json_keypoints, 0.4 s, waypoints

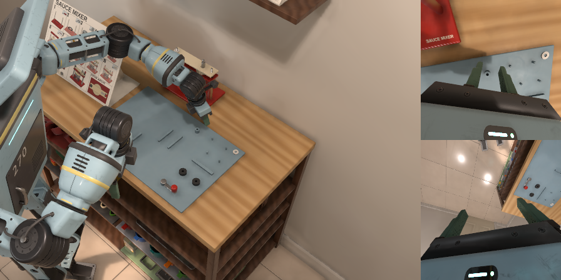R 418 -112 398, 0 0 -100, 0 100 0, 110. L 568 420 75, 21 15 -97, 58 -81 0, 36. Base. Camera 707 -811 1450, -6 63 -77, 99 15 5
{"right": {"points": [417.3, -112.3, 518.4, 417.4, -176.8, 398.1, 417.9, -46.8, 398.7]}, "left": {"points": [543.1, 402.2, 190.8, 584.6, 397.4, 74.8, 551.7, 443.3, 74.9]}, "base": [0.0, 0.0, 0.000]}

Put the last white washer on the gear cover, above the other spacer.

{"right": {"points": [417.4, -112.3, 517.6, 417.4, -176.7, 397.3, 417.8, -46.7, 398.0]}, "left": {"points": [549.2, 390.3, 170.5, 591.1, 383.7, 54.8, 560.1, 430.9, 54.7]}}
